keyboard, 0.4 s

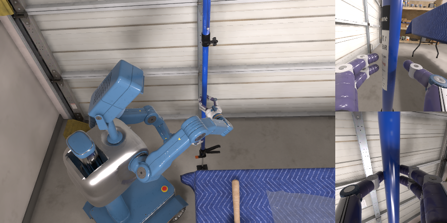R 100 1305 1109, -38 0 92, -92 0 -38, 23, tips 0 -20 145, 12 21 146, -12 21 146. L 81 1722 1108, 100 0 1, 1 0 -100, 46, tips 0 32 145, 12 -31 146, -12 -31 146. Camera 2216, -7 78 62, 100 9 0

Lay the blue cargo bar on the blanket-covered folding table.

R> x15 L> d1 w1 x1 thumb 0 -2 0 index 0 3 0 middle 0 3 0
